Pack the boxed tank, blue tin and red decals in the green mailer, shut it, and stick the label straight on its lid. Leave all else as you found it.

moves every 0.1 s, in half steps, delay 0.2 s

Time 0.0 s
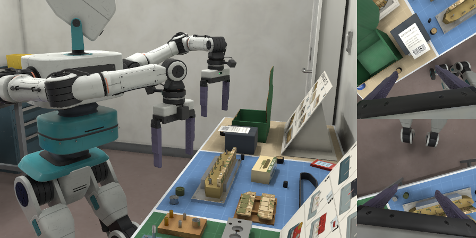C515 R497603509500600500567500574128e426545486 L536591609500600500433500426128e503527676

hold
R500496500 L500496500
R500484500e500484500 L500484500e500484500
R500470500e500468500 L500470500e500468500
R500458500e500458500 L500458500e500458500
R500450500e500454502 L500448500e500454500
R500446500e500452502 L500446500e500452498
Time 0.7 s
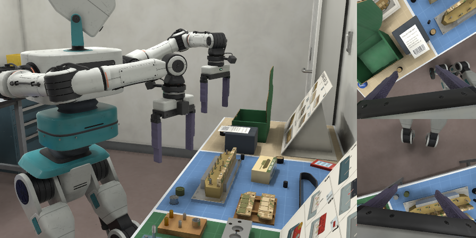C515 R497596509500600500567500574128e426539486 L536585609500600500433500426128e503522676

R500454500e500456500 L500454500e500456500
R500458500e500456500 L500458500e500456500
R500456500e500456500 L500458500e500456500
R500456500e500456500 L500458500e500456500
R500458500e500458500 L500458500e500458500
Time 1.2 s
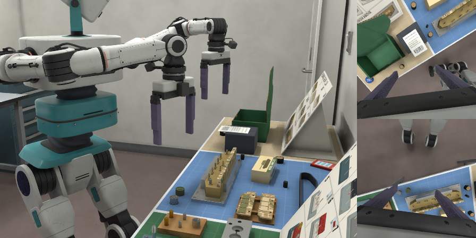C515 R497583509500600500567500574128e426527486 L536572609500600500433500426128e502509676

R500460500e500458500 L500458500e500458500
R500464500e500460500 L500462500e500460500
R500472500e500466498 L500472500e502466502
R500486500 L500488500
hold
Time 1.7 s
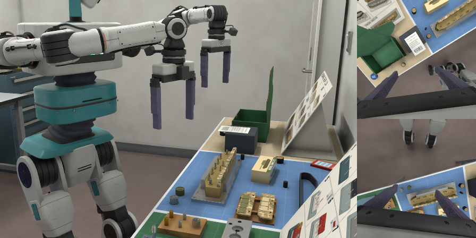C515 R497573509500600500567500574128e426516486 L536561609500600500433500426128e503498676

hold
hold
hold
hold
B500500503
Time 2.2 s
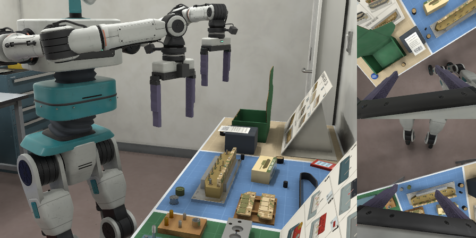C515 R497572509500600500567500574128e426515486 L536561609500600500433500426128e503498676

B500500509
B500500517
B500500524
L500500502 B500500532
R500500502 B500500539
B500500546
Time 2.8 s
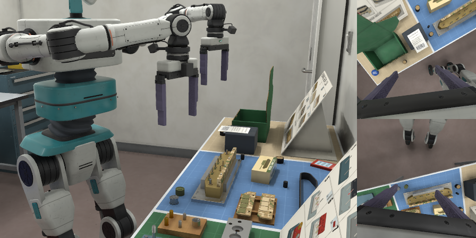C515 R501572515500600500562500578128e433515488 L535561617500600500438500422128e496498684

B500500552
B500500557
B500500562
R502500502 L498500502 B500500567
B500500572
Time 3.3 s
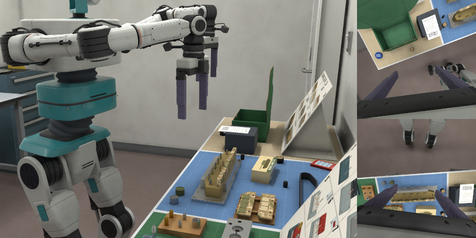C515 R514573537500600500546500589128e454515497 L527561643500600500454500411128e475498702

B500500576
B500500578
B500500580
B500500582
B500500583
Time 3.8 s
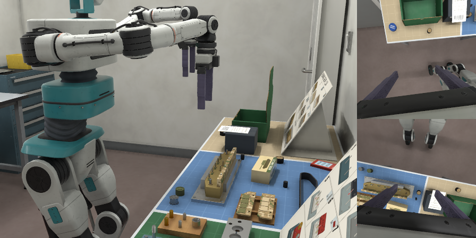C515 R524573572500600500519500598128e478515518 L507561677500600500481500402128e439498719

B500500582
B500500581
B500500581
B500500579
B500500576
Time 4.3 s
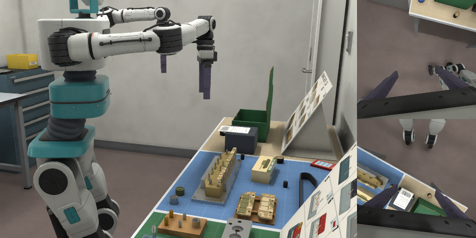C515 R524573612500600500488500599128e496515546 L474561706500600500512500401128e397499725

B500500572
B500500568
B500500563
B500500558
R500500498 B500500553
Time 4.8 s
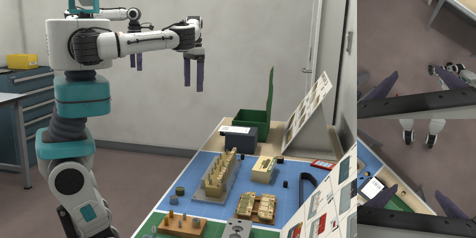C515 R513573645500600500461500592128e504515574 L439561723500600500539500408128e361499720

B500500547
L502500500 B500500540
R502500500 B500500533
B500500526
B500500518
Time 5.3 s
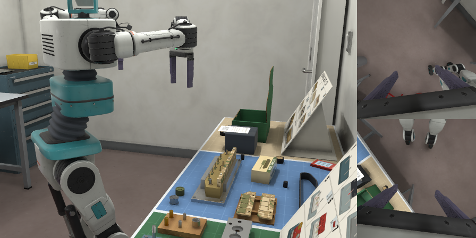C515 R501573665500600500445500583128e506515592 L414562728500600500555500417128e339498712

B500500511
R502500498 L502498500 B501500505
B509500505
L502500500 B521500512
B534501521
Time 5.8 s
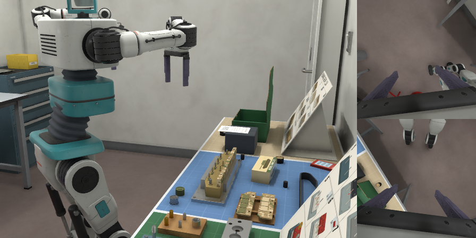C515 R497572670500600500440500580128e507515597 L408561729500600500560500420128e336498710

B545501528
L498502502 B554501533
R500500502 B560502537
B562503538
B562502538
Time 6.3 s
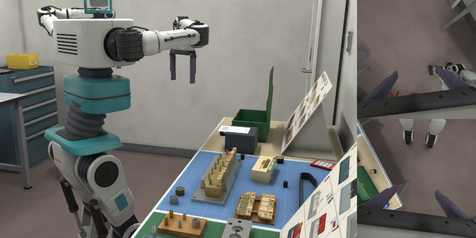C515 R507572693500600500433500574128e525515625 L412561743500600500567500426128e342498718

R498500500 B559502537
B553502533
B544501528
B534501521
L500498498 B522500514
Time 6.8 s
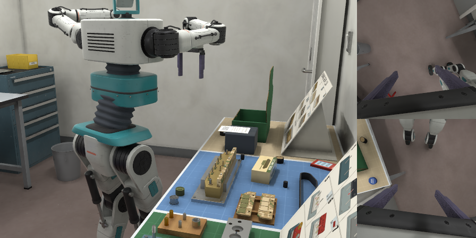C515 R516573729500600500423500564128e543515661 L415561765500600500577500436128e349498729

R502498496 B510500505
L500498498 B503500494
B505500481
B511500466
L506502503 B516499453
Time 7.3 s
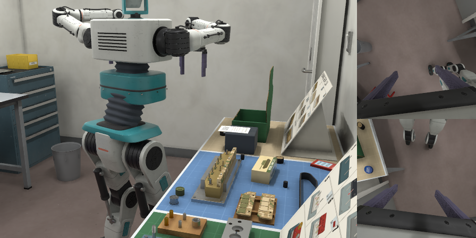C515 R519572736500600500422500563128e547515666 L418561770500600500578500437128e354498735

B520499442
R502500498 B522499435
B523499430
B524498428
L502500498 B524498430
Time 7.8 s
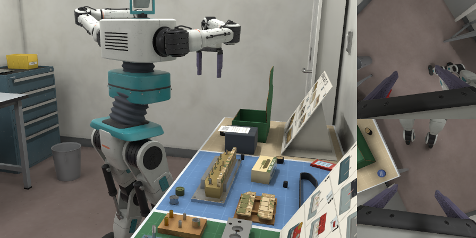C515 R546572725500600500437500577128e559515650 L454561780500600500563500423128e386497760

B522499435
B518499443
B515499453
L496498500 B511499466
B506500480
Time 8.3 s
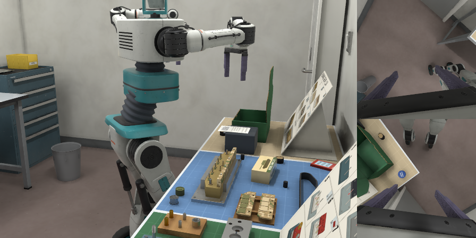C515 R574573706500600500458500591128e568515630 L498561781500600500543500409128e425496778

R498500502
R496498502 L496500500
hold
hold
hold
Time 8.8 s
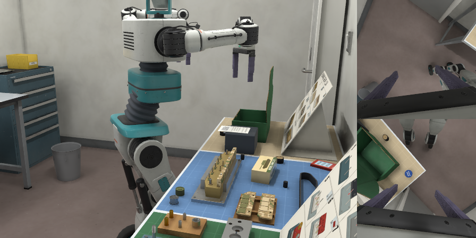C515 R578572701500600500462500593128e568515627 L506561780500600500538500407128e431497779

hold
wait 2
L500502502
L498506504500498498500
L499510506500496496500e492510501
L499514508502496496500e490508499
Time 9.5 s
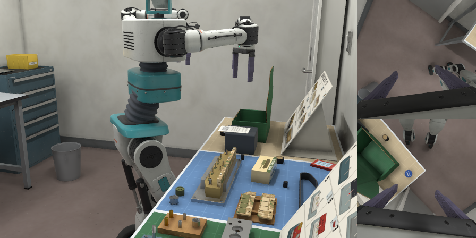C515 R578572701500600500462500593128e569515627 L506562780500600500538500408128e430498780

L501518510501496494500e488514499
L503522510501494492500e486522502
L505526509501494492500e484524502
L507532507501494490500e486528502
L513536505501494490500e486536504
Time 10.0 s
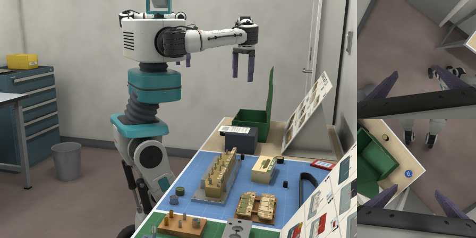C515 R578572701500600500462500593128e569515627 L506566783506600501542498409128e427503780

L520538500499496488500e491542505
L525540493498498486500e495544505
L533540486500500486500e501544506
L542538479500504484500e507542507
L551538470500506484500e511544507
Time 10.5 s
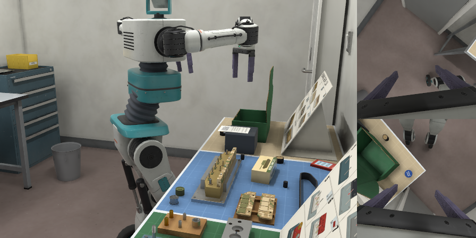C515 R578572701500600500462500593128e569515627 L512578782518598501545492411128e425514781

L556534461500508482500e519544508
L561530454500512482500e523544509
L566522446500514482500e533538510
L569514439502516482500e540520511
L569510435504520481500e541516509
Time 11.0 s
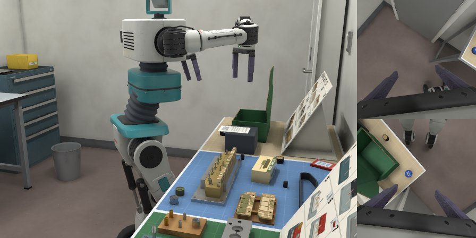C515 R578572701500600500462500593128e569515627 L526586773532595498536486408128e431527783

L566504430504522481500e545512509
L562502426504522481500e547510506
L556494431506522481500e545504505
L548492430506522483500e549496502
L542490433508522485500e545488505
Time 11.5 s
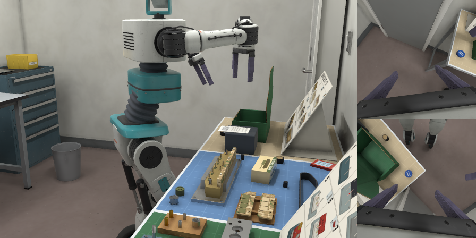C515 R578572701500600500462500593128e569515627 L544588754547588494515485402128e444530786

L537492437509522487500e545488503
L530492446507522489500e538484501
L522490451507520489500e532482500
L517492458507516489500e528484499
L514494464507514491500e526480499
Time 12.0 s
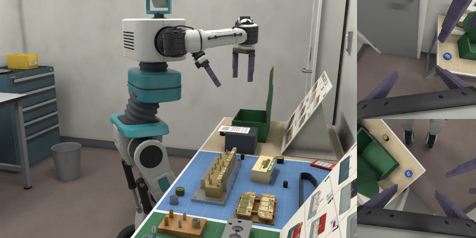C515 R578573701500600500462500593128e569515627 L555585737556582490493492401128e456526786

L509494471507512493500e520480500
L505496477505510495500e514486500
L504498483504508498500e512488501
L503498490
L502498496500502500500
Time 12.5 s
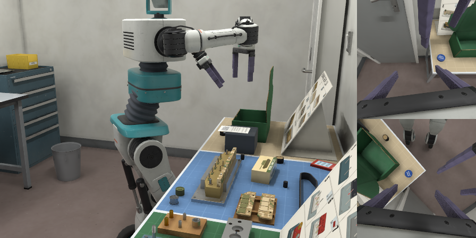C515 R578572701500600500462500593128e569515627 L558584728560579488481500402128e461522786

hold
hold
hold
R498502482500506500494 L504508485500508500469
R493506461500516500489 L508516465500516500460
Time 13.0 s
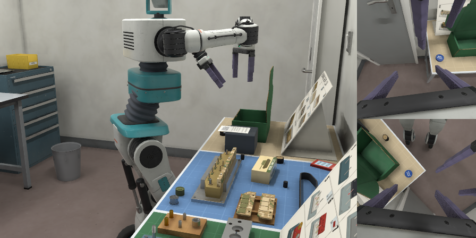C515 R578572701500600500462500593128e569515627 L558584728560579487480500402128e461521786

R490510431500526500500 L515528438500528502460
R487512407500536500484 L520536415502540502460
R483512391500542502500 L525540402500546500460
R482514385500544502494 L524544400500546498475e579514472
R482514383498546502500 L526548412500538498500
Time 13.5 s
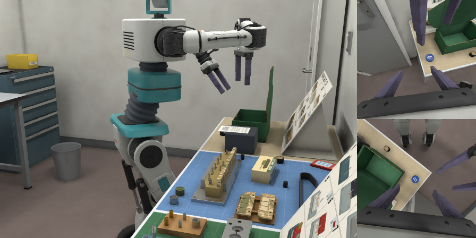C515 R575575681501600501488499599112e574518606 L562592710553580471452500412088e475525783

R480516382498546502495 L530552428498528498500
R480514382498544502500 L532554448498516498500
R482514381498544502494 L530552464
R482514381498546502500 L523542477
R482516381498546502495 L516528486
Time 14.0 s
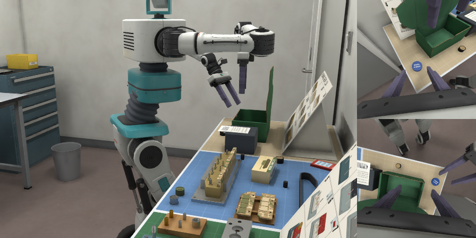C515 R570580646501600501535498594095e571521574 L571607691546579459433500426071e492532774

R482516383498546502500 L507512495
R482514383498546502494
R482514381498546502500
R484516381498546502497
R490516382498544500500
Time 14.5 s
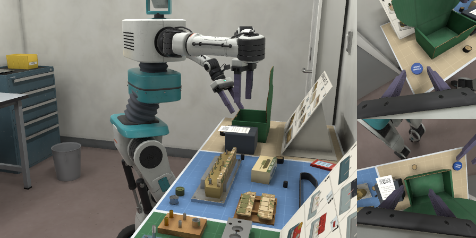C515 R565584614500600501571499570081e553523543 L573610690546579459433500425071e495535772

R496516384498544500500
R502516383498544502500
R506518382498544502497
R508518384498546500500e401490467
R508518384498546500500e411496478
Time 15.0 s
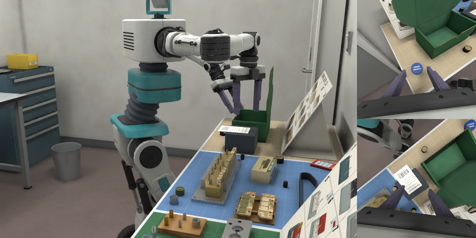C515 R565588585500600501592500538078e521520523 L572609690546579459434500425071e495535772

R510518384498544500500
R510518382498544500500
R510518382498544500500
R508518384498544500500e455500497
R509520386498544498500
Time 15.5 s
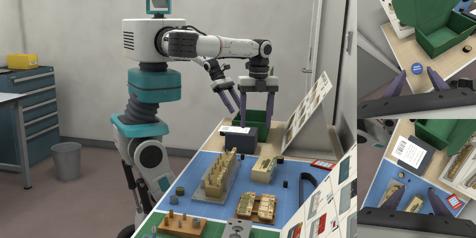C515 R567593553499600501600501496078e501518520 L572610690546579459434500425071e495534772

R509522390498542498500
R507530410498536500500
R507538437498526500500
R504538467498512498500
R503530490500504498500
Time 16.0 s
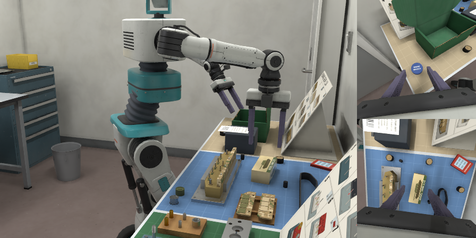C515 R569601527499600501592501462078e497517520 L573610690546579459434500425071e495534772

R500516498
R500506500
hold
hold
R500508500e502508500
R498518500
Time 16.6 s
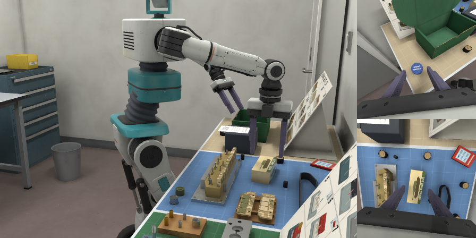C515 R570605525500600501592500460078e497517520 L572610690546579459434500425071e495534772

R496532500
R496544498500500500494
R498546498
R498542500
R498530500
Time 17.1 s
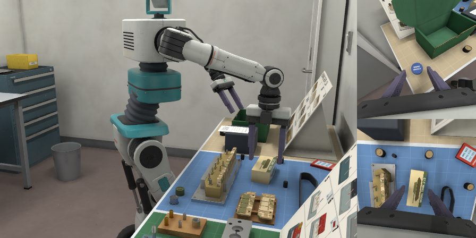C515 R569613525500600500592500460078e499518520 L572609690546579459434500425071e495534772

R500518500500500500494
hold
R500502500500500500494
hold
R500500500500500500494
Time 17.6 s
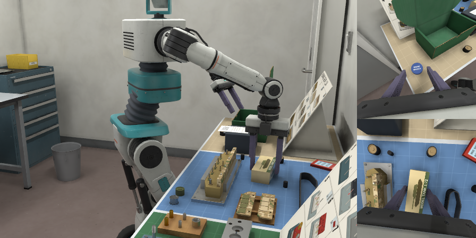C515 R569619525500600501592500460061e501519520 L573610690546579459434500425071e495534772

hold
R500500500500500500494
hold
R500500500500500500494
hold
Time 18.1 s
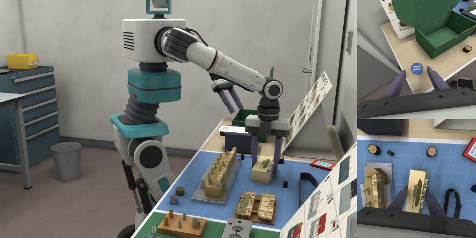C515 R569619525500600500592500460055e501519520 L573610690546579459434500425071e495534772

R500498502
R500488504
R503474508
R509458523e490502499
R513446543e498502500
R516440552e504504500
R517438556
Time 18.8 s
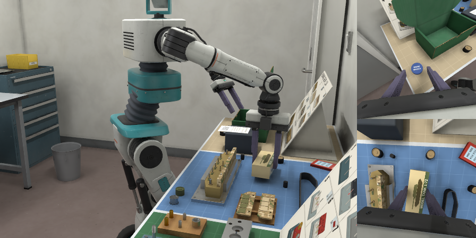C515 R570612529500600501592500460054e500518520 L573609690546579459434500425071e495534772

R513434557
R501438560500498500500 L500502500
R491456576
R483478597500498500500
R479492609500496502500e534508502
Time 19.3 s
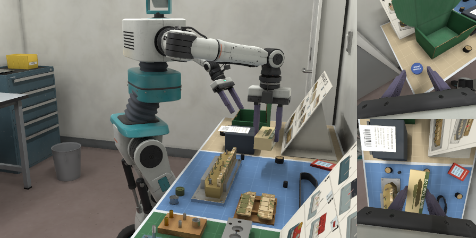C515 R572595545501600500592499461054e502518520 L573610690546579459434500425071e495534772

R477498615e551514506
R478498617502496502500
R478498617502496500500
R488500618502496500500
R502500619502496500500
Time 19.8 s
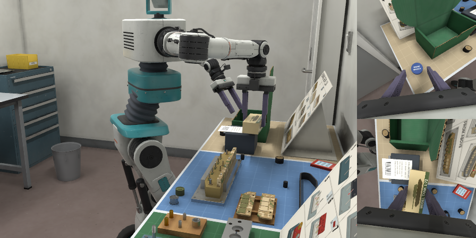C515 R566593576500600499593500464054e517520522 L573610690546579459434500425071e495534772

R518500617502496502500
R528500616502496502500
R534498615502496500500
R536498615502496498500e599504591
R535498611502496498500
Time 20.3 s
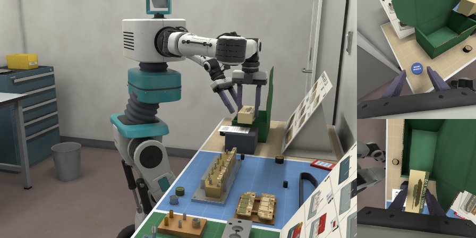C515 R570593608499600500594501467054e549524539 L573610690546579459434500425071e495534772

R534498603
R525500578502498500500
R516500548
R509498523502498498500
hold
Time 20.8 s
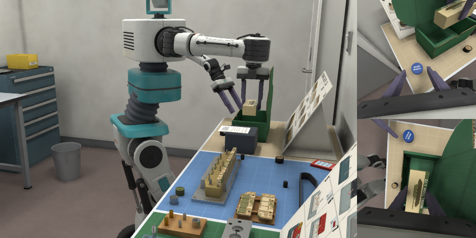C515 R578593634499600500595501469054e566525560 L573610690546579459434500425071e495535772

hold
hold
R498508500
R498518502
R498536502
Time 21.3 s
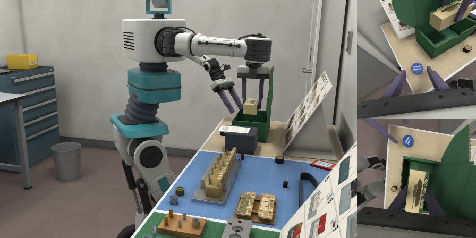C515 R578593635500600500595500470054e566525561 L573610690546579459434500425071e495534772

R498550502
R500562500 L503506496
R500566500 L507514493
R500560500 L512524486500502500500
R500552500 L516530484
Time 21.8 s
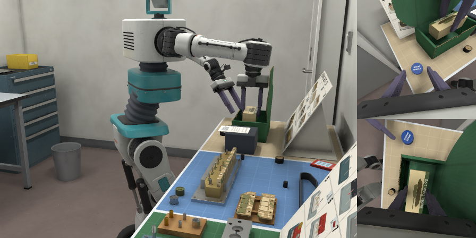C515 R578605636500600500595500470054e566531562 L573611689546579459434500425071e496536771

R500540500 L516530484
R500528500 L514528486500500500494
R500516500 L513520488e516508484
R500508500500500500510 L507512493e511500491
L504504498
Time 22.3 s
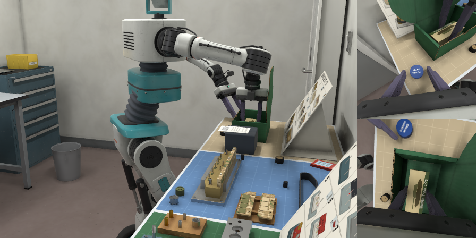C515 R578617636500600500595500470054e566536563 L577618685546579459433500426071e500540766

L500502500500500500494
hold
L500500500500500500494
hold
L500500500500500500494
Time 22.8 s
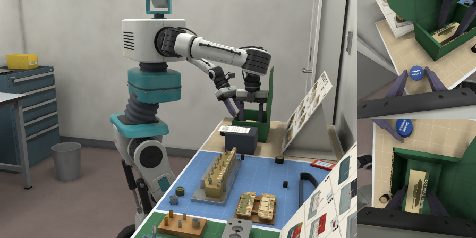C515 R578618636500600500595500470064e566536563 L578619685546579459433500426054e501540766

hold
L500500500500500500494
hold
L500500500500500500494
hold
L500498500
L500486500
R500498500 L500470502
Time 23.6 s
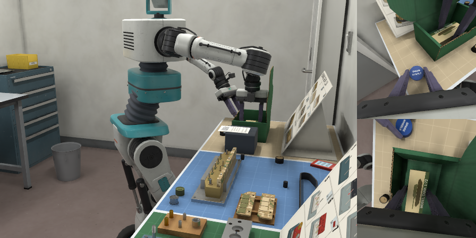C515 R578618636500600500595500470064e566536563 L578619685546579459433500426049e501540766

R500486500 L500448500
R500470500 L500428498
R500446500e501474494 L500418496
R498426498500500500505e501466490 L499420490
R495422489500502500500e496464482 L498438468500502500500
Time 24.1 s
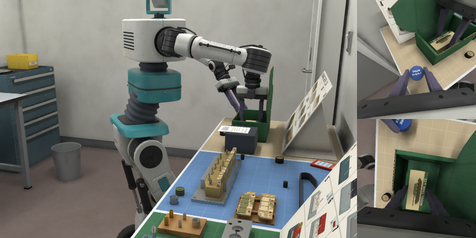C515 R578611636500600500595500470064e566533562 L578604685546579459433500426049e500532768

R489432473502504498511 L499458440500504500500
R476456449504506498500 L498478414500504500500
R465480424505508495506 L496492396500504500500e557498441
R457496408507508495500 L497498390500504500500
R452502401507510495507 L497498390500506500500
